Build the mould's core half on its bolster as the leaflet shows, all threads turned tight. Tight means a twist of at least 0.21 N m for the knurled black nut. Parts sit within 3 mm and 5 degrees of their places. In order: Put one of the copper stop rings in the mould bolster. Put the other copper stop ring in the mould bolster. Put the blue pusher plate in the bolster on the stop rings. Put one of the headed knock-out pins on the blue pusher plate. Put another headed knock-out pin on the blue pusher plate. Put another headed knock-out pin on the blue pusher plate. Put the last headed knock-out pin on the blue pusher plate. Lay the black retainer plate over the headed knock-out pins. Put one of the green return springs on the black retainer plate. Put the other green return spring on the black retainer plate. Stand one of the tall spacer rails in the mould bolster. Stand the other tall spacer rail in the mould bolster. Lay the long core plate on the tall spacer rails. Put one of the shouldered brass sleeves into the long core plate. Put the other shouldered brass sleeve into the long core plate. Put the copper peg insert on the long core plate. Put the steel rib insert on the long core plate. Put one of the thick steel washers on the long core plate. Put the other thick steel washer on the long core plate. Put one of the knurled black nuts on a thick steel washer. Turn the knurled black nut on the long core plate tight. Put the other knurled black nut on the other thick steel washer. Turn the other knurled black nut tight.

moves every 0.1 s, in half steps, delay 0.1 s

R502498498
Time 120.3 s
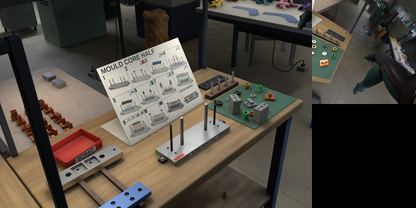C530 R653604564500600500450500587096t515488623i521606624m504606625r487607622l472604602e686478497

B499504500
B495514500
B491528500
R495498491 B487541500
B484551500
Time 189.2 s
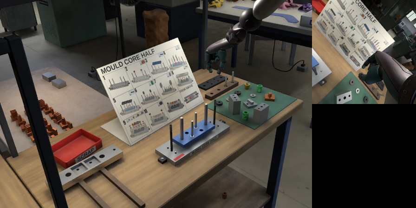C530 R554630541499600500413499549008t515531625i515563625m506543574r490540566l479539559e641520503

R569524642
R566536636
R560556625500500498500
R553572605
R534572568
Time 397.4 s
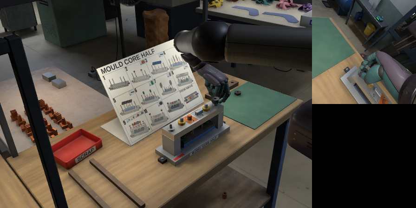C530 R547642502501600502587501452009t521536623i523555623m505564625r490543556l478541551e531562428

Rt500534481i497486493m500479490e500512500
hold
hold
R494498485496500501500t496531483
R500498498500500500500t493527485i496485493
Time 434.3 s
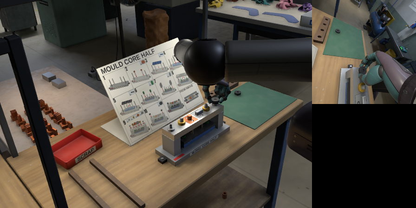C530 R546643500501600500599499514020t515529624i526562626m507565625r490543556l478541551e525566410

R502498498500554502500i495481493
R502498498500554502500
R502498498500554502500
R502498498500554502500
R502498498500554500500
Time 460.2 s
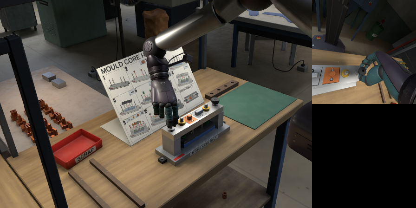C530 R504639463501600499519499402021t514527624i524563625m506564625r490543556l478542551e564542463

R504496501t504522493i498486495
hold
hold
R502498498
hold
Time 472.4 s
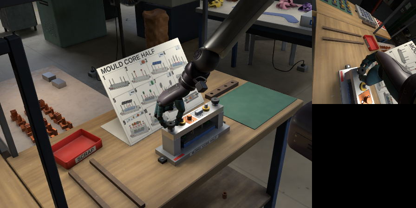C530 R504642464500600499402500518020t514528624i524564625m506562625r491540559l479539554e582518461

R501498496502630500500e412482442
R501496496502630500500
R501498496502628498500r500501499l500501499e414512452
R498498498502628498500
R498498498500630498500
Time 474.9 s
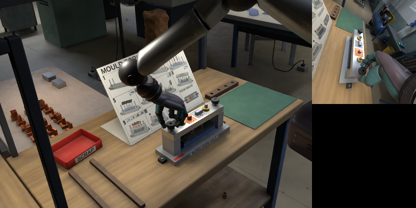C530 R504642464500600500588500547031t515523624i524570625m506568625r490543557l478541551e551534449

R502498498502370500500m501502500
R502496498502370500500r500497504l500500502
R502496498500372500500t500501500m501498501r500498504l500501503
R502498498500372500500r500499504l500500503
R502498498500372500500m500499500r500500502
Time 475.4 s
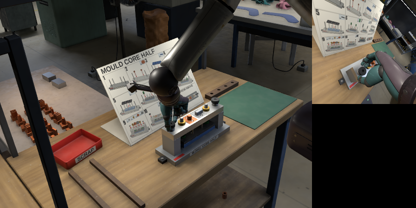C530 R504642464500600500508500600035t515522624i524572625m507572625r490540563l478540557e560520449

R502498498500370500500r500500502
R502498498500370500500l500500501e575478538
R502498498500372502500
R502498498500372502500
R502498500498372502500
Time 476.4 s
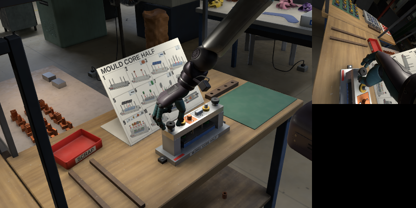C530 R504642463501600501406501466034t515522624i524572625m507571625r490540566l478539559e587526467

R499498504498372500500
R499498504498372500500
R502498502500372500500
R500498500498378500500
R500498500498416498500
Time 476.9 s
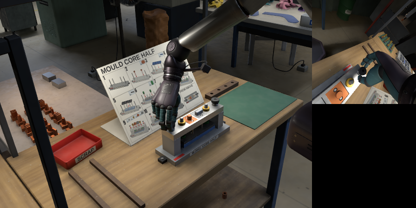C530 R504642463500600501477501403034t515522624i524572625m507571625r490540566l478539559e574541468

R498498500500458498500
hold
hold
hold
R500498500500502500500t500505500i500495500m500495500
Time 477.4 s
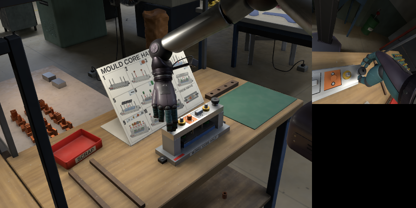C530 R504642463500600501504501400034t515522624i524572625m507571625r490540566l478539559e570543466

R502498498498504502500
R502498498498506502500i500495500m500495500
R504498499500508500500t500499500i500495500m500495500
R502498498500512500500i500495500m500495500
R502498498500524500500i500495500m500495500
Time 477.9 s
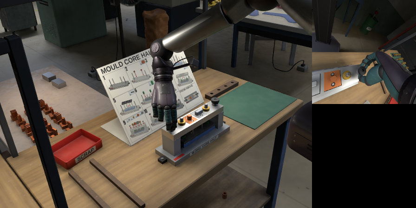C530 R504642463500600500501500400025t515525624i524565626m507565625r490540566l478539559e571543466

R502498500500556500500t501506499i500498499m500499499
R502498500500592500500t502517496i499495498m499495497r500500498l501500499e562454516
R504498501500618502500t503526492i498491496m499491495r500500497l501500497
R504498501500628502500t503526491i498489496m499489495
R502498498500630502500i498487496r500500497
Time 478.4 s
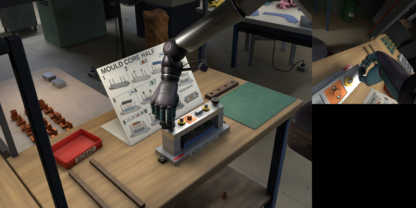C530 R504642463500600500446500416021t514527624i524564625m506563625r490540564l479540557e583533469

R502496498500628500500t504524492r500500497l500500498
R503496496500628500500l500500498
R503498496500628500500r500500497l500501498
R503498496502630502500
R501498496502630500500r500501497l500501498e434454445
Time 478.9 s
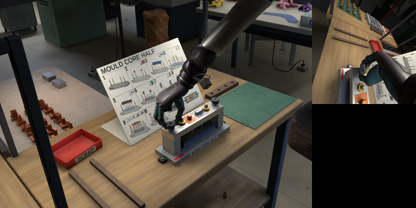C530 R504642464500600499400500498020t514528624i524563625m506563624r491540560l479540554e585520463

R501498496502628500500
R500498498500628500500
R500498498502628500500t505525492r499501498l500501498
R500496498502630498500
R500496498502630498500e418522455
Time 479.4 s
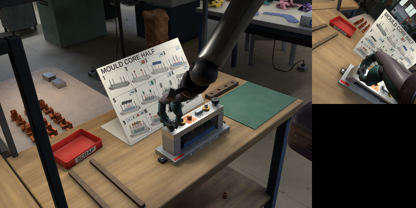C530 R504642464499600499443500582020t514527624i524563625m506562624r490541557l478541552e566515450

R500498498500628498500m500490496r500502499
R500498498500628500500
R498498498500628500500
R498498498500630500500
R498498498500630500500
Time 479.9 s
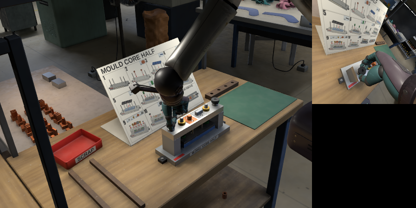C530 R504642464499600500537500593020t514527624i524563625m506562625r490543556l478542551e553525446

R498498498498630500500
R498498498498628500500t506526491
R498498500498628500500
R500498500500622500500
R500498500500586500500
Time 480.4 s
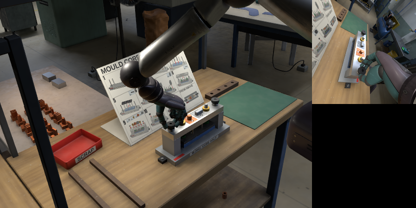C530 R504642463500600500598500520020t514527624i524563625m506562625r490543556l478542551e549540449

hold
hold
hold
hold
R500498502500494502500t503513497i499494498m500495498
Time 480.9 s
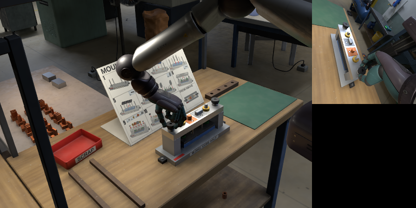C530 R504642463501600500600499492020t515527624i524563625m506562625r490543556l478542551e549543450

R500498502500482502500t499500500i500499500m500499500
R502498502500446502500t500498500i500502500m500502500
R500498502502408502500t500496500i500504500m500504500
R500498500502380500500t500495500i500507500m500508500r500499502l500499501
R500498500500372500500t500496500m500509500r500496503l501497503
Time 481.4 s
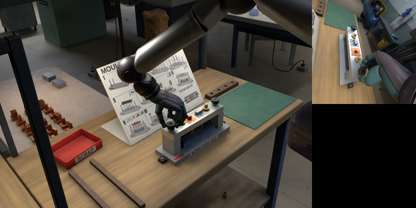C530 R504642464500600500596500528027t515524624i524566625m506566625r490543556l478542551e549536448

R502498500500370500500t500499500r500499505l500499504
R502498500500370500500m500502500r500499504l500499503e530430490
R502498498500370500500i499500500m500499500r500502505l500501504
R503498496500370500500r500499505l501499505
R502498498500372500500r500499505
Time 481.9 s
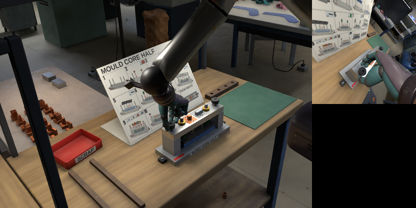C530 R504642464500600500528500596035t515522624i524571626m506572625r490541562l478540556e556522447

R502498498500372502500
R502498498500372502500
R503498496500370502500e577480542
R503498496500370502500
R504498501500372502500
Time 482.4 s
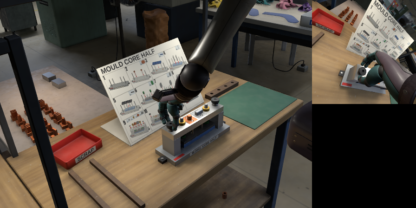C530 R504642463501600500434500575034t515522624i523571626m506571625r490540566l479539559e571514453

R504498503500372502500
R502498502500372502500
R501498504500372502500e573562566
R501496506500372502500
R501496506498372502500
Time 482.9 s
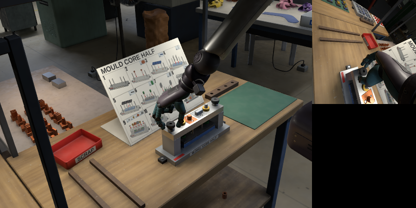C530 R504642462501600501401501486034t515522624i523571626m506571625r490540566l479539559e587523466

R501496506498372502500
R501498504498372502500e455576515
R499498504498372500500
R498498502500370500500
R498498500500378500500
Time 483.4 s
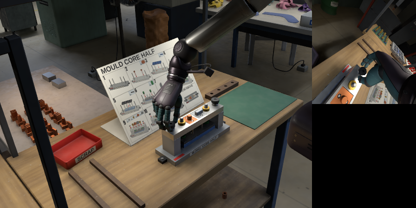C530 R504642463500600501458500409034t515522624i523571626m506571625r490540566l479539559e578539469

R500498500498416500500
R500498500498458500500
hold
hold
hold
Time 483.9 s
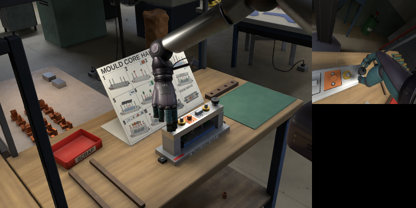C530 R504642463500600500505500400034t515522624i523571626m506571625r490540566l479539559e570544467

R500498498500504500500t500505500i500495500m500495500
R500498498
R502498498502506500500i500494500
R502498498502506500500t500501500i500494500m500495500
R502498498500512500500t500499500i500494500m500495500
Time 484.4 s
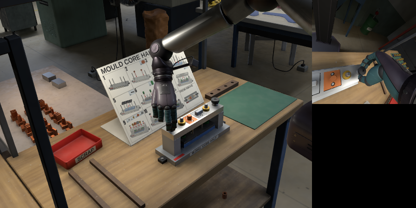C530 R504642463500600500502500400026t515525624i523566626m506567625r490540566l479539559e571543467

R502498498500524500500i500499500
R502500500500558500500m500495500
R502498500500592500500t501508499i500495499m500498499r500500499
R504498501500618500500t502518496i499490497m499494497r500500497l500501498
R504498501500628502500t503526492i498485495m499490495l501500497
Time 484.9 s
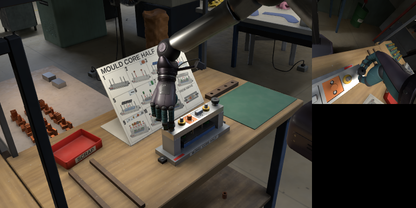C530 R504642463501600500464501407024t514524625i524563626m507563626r490540566l479539559e580537469

R504498501500630502500t504527491m499489495r500500497
R502498500500630502500t505527491i497486495m500488495r500500497l501500498
R502496498500630502500r500500497l500500498
R502496498500630500500r500500497l500500498
R502498498502630500500r500500497l500500498
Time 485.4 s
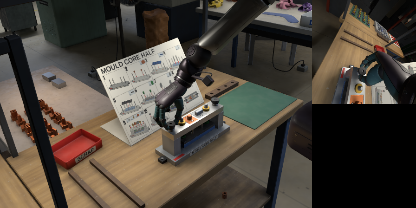C530 R504642463500600500402500479021t513526624i524562625m507563625r490540561l479539555e587522465

R502498498502630500500e419444433
R502498498502628500500r500501497l500501498
R502498498502628500500e399472420
R502498498502628500500
R502496498502630498500t507527491r499501499l500501498e411504436
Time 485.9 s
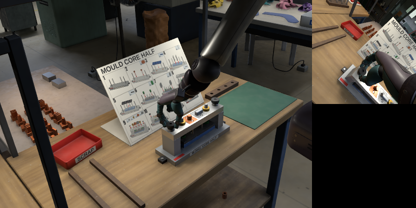C530 R504642464499600499428500570021t513526624i524562625m507563625r491541557l479540553e568514450

R502496498500630498500
R502498498500630498500
R501498496500630500500r500502499l500501499
R501498496500630500500
R501498496500630500500
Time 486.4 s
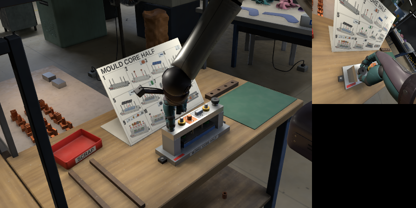C530 R504642464499600500519500598021t514526624i523562625m507562625r490542556l478542551e554521444

R499498496500628500500
R499498496500628500500
R498498498498628500500
R498498498498630500500
R498498498498622502500
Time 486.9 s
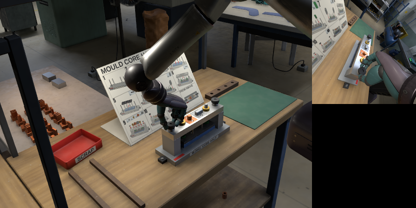C530 R504642463500600501592500539021t514526624i524562626m507563625r490543556l478542550e547536446

R498498498500586502500
hold
R498496500500514500500
hold
hold
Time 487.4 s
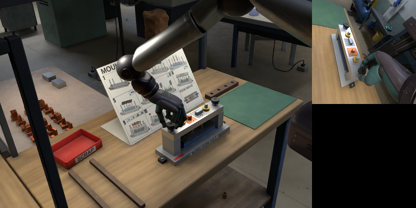C530 R504642463501600500600499492021t515527624i524562626m507563625r490543556l478542550e548542449

R500498500
R500498500500498502500t503520495i499489497m499490496
R500498500500494502500t501507499i500496499m500497499
R500498500500482502500t500499500i500501500m500501500
R500498500500446502500t500497500i499503500m500503500
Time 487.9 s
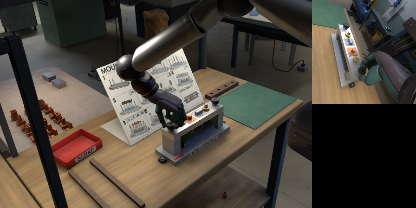C530 R504642463501600500600499495023t515526625i524564626m507564626r490543556l478542550e548541449

R500498500502408502500t500495500i499505500m500505500
R500498500502380500500t500494499i499508499m500508499r500498504l500498504
R502498498500372500500t500497500m500508499r500499503l500499503e510432475
R504498499500370498500t500500499i500503500m500504500r500498507l501498506
R504496499500370500500t500502500m499500500r500500504l501499502
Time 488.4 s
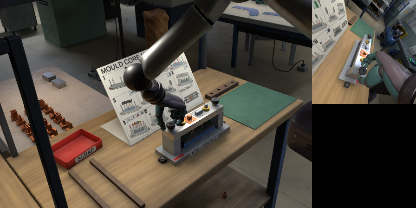C530 R504642464500600500570500571037t515520624i523572625m507573625r490541560l478540554e549529444

R502496498500370500500m500498500r500500504l501498503
R502498500500372500500r500500502l501499503
R502498500500372500500r500500502
R502498498500372502500r500500502
R502498498500372502500r500500502l500500501
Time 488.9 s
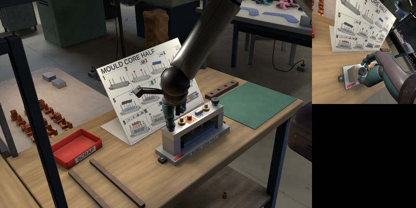C530 R503642464501600500479500598035t515522624i523572626m507571625r490541565l479538558e559516445

R505498497500372502500r500499501e574482548
R505498497500370500500r500499501l500501501
R504498499500370502500
R502498500500370502500
R501498504500372502500
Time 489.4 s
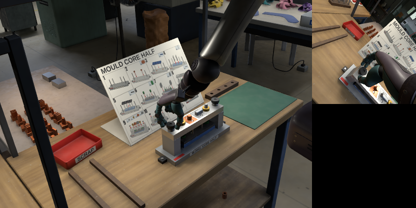C530 R504642462501600500406501535035t515522624i523572626m507571625r490540566l479539560e577515457

R501498506500372502500e585572576
R501498506500372502500
R501496506498372502500
R501496506498372502500
R501498506498372502500
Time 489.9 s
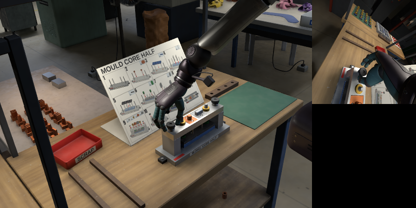C530 R504642463501600501420501440035t515522624i523572626m507571625r490540566l479539560e588531469

R499498504498372500500
R500498502498372500500
R498498500498380500500
R500498500498416500500
hold
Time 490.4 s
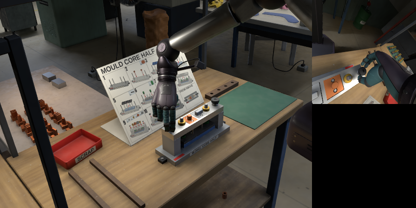C530 R504642463500600500499500400035t515522624i523572626m507571625r490540566l479539560e573545468

hold
hold
R500500500500500500500
hold
hold
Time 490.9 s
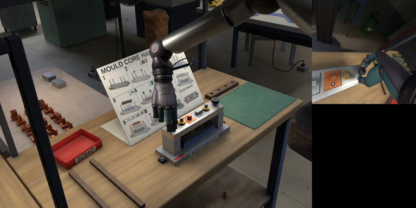C530 R504642463500600500504500400035t515522624i523572626m507571625r490540566l479539560e571546468

R502498498500502500500t500504500i500493499m500496500
R502498498500504500500
R502498500500506500500t500504500m500496500
R502498500500508500500t500499500i500496500m500496500
R504498499500512500500i500501500m500496500
